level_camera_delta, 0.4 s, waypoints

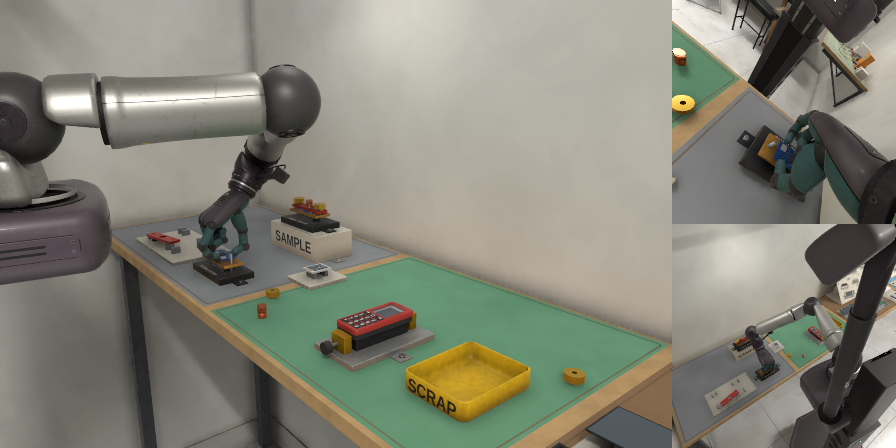R -226 343 1053, 1 100 1, -77 2 -64, 16, tips 17 25 107, 17 67 108, 6 45 63, -10 43 56, -22 41 51. Base. Camera 379, 0 25 97, 100 1 0

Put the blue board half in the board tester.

R500505500500500500485t500507498i501493498m500500500r500500501l500500501
